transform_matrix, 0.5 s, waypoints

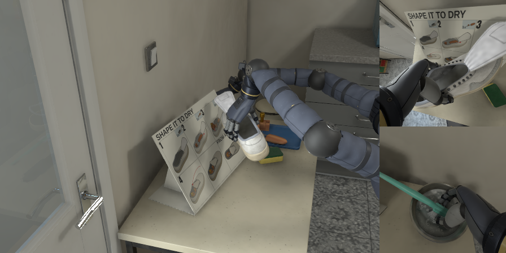R 736 -405 65, 12 33 -94, 94 -34 0, 38, tips 15 20 124, 23 73 126, 6 73 125, -10 43 56, -22 41 51. L 575 31 237, -29 -28 -91, -84 -38 39, 80, tips 15 -2 124, 21 -99 126, 4 -93 126, -13 -93 122, -28 -95 107. Camera 485 1271 905, 19 -86 -47, -98 -20 -4
right matrix: 0.318 0.940 0.119 0.736 0.880 -0.340 0.331 -0.405 0.352 0.000 -0.936 0.065; gripper: 0.038; thumb: 0.015 0.020 0.124; index: 0.023 0.073 0.126; middle: 0.006 0.073 0.125; ring: -0.010 0.043 0.056; little: -0.022 0.041 0.051
left matrix: 0.459 -0.839 -0.294 0.575 -0.880 -0.383 -0.280 0.031 0.122 0.387 -0.914 0.237; gripper: 0.080; thumb: 0.015 -0.002 0.124; index: 0.021 -0.099 0.126; middle: 0.004 -0.093 0.126; ring: -0.013 -0.093 0.122; little: -0.028 -0.095 0.107

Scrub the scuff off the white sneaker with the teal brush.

right matrix: 0.320 0.941 0.114 0.738 0.881 -0.340 0.329 -0.415 0.348 -0.005 -0.938 0.115; gripper: 0.023; thumb: 0.018 0.053 0.113; index: 0.022 0.054 0.121; middle: 0.005 0.056 0.119; little: -0.021 0.040 0.052
left matrix: 0.453 -0.841 -0.294 0.576 -0.883 -0.379 -0.278 0.032 0.122 0.386 -0.914 0.238; gripper: 0.064; thumb: 0.017 -0.044 0.118; index: 0.020 -0.087 0.129; middle: 0.005 -0.080 0.124; ring: -0.013 -0.090 0.122
